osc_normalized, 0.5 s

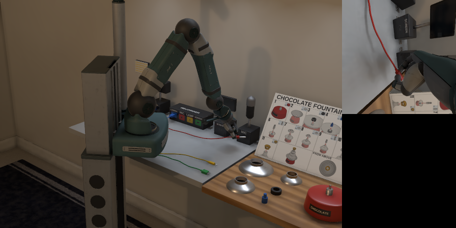R 455 277 58, 49 -24 -84, 21 97 -16, 2, tips 17 34 106, 18 58 108, 7 45 63. Base. Camera 355 -1684 946, -10 92 -37, 99 11 1

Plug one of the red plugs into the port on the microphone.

[-0.006, 0.016, 0.069, -0.322, -0.056, 0.432, 1.00, 0.000, 0.000, 0.000, 0.000, 0.000, 0.000, 0.000, 0.000, 0.000, 0.000, 0.000, 0.000]
